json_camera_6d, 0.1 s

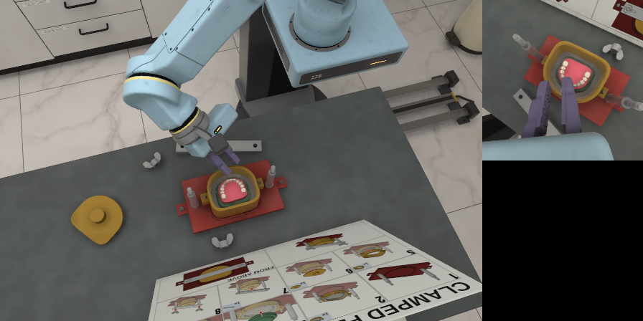R -27 11 652, 57 66 48, -56 75 -35, 15. Camera 708, 1 -39 -92
{"arm": {"position": [-0.027, 0.011, 0.652], "rotation": [0.596, 0.071, -0.800, -0.564, 0.746, -0.355], "gripper": 0.015}}

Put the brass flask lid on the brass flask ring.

{"arm": {"position": [-0.072, 0.014, 0.632], "rotation": [0.450, 0.226, -0.864, -0.789, 0.554, -0.266], "gripper": 0.040}}
